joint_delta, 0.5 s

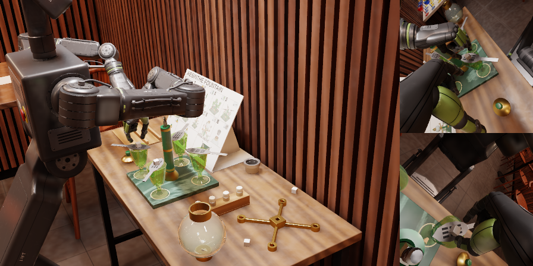R joints 77 -3 -92 82 115 -85 -104, 286 119 170, -1 16 -99, -100 -6 0, 16, tips 15 25 125, 16 68 125, 7 44 71, -9 41 64, -21 39 59. L joints 90 89 -100 125 117 -62 -64, 298 278 214, 0 0 -100, 0 100 0, 72, tips 15 12 123, 15 -106 124, 6 -43 74, -10 -40 66, -22 -39 59. Torso joints 441. Base. Camera -186 -1270 858, 42 80 -43, 87 -49 -7

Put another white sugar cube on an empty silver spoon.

R508607509627500516553507t499495500i499505500m500500502r500499502l500500501 L500499500501499500502500t500500501i500500500m500500499r500500500l500500500 B500500500
